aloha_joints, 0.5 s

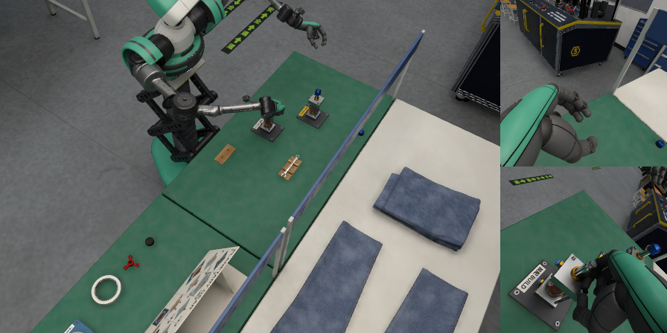R joints 92 19 -96 69 121 -59 -59, 525 45 128, 0 1 -100, -14 99 1, 0, tips 18 35 106, 19 56 107, 6 43 67, -10 42 60, -21 40 54. L joints 58 99 -55 121 41 -53 131, 525 454 270, 70 -26 -67, -34 -94 1, 30, tips 15 -24 124, 24 -69 125, 6 -70 125, -10 -40 66, -21 -40 59. Torso joints 271. Base. Camera 1119 -1020 1574, -30 46 -84, 82 57 2
[1.015, 1.720, -0.967, 2.108, 0.714, -0.931, 2.290, 0.31, 0.015, -0.024, 0.124, 0.024, -0.069, 0.125, 0.006, -0.070, 0.125, -0.010, -0.040, 0.066, -0.021, -0.040, 0.059, 1.601, 0.332, -1.679, 1.202, 2.116, -1.024, -1.033, 0.00, 0.018, 0.035, 0.106, 0.019, 0.056, 0.107, 0.006, 0.043, 0.067, -0.010, 0.042, 0.060, -0.021, 0.040, 0.054, 0.271, 0.000, 0.000, 0.000]

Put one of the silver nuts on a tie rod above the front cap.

[1.015, 1.719, -0.967, 2.107, 0.714, -0.932, 2.289, 0.32, 0.014, -0.025, 0.124, 0.024, -0.069, 0.125, 0.006, -0.070, 0.125, -0.010, -0.040, 0.066, -0.021, -0.040, 0.059, 1.591, 0.327, -1.678, 1.191, 2.114, -1.022, -1.041, 0.01, 0.018, 0.036, 0.105, 0.020, 0.054, 0.106, 0.006, 0.043, 0.067, -0.011, 0.042, 0.060, -0.021, 0.040, 0.054, 0.271, 0.000, 0.000, 0.000]
